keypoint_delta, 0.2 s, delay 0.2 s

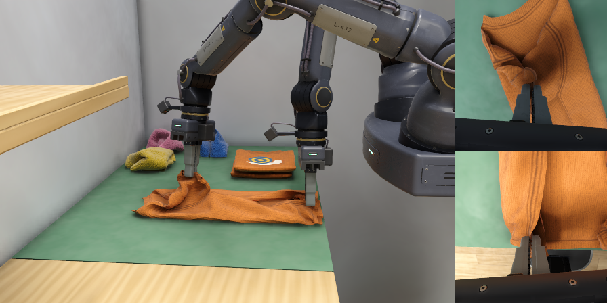R 173 367 991, -1 99 -14, 8 14 99, 2. L -92 321 1070, -10 98 -15, 54 18 82, 3. Base. Camera 1192, 0 25 97, 100 2 0

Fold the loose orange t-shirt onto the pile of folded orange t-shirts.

R501514514502499498501499489 L508540531490499494491499505 B500500500
